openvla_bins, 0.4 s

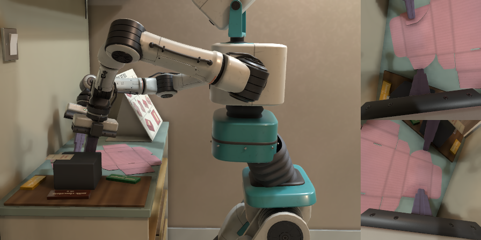R -360 114 1449, -10 95 -30, -89 -22 -40, 0. L -291 152 1281, -24 95 20, 91 15 40, 0. Base. Camera 412, 1 -98 -19

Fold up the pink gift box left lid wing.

128 128 128 128 128 128 1 127 121 127 127 128 127 0 128 128 128
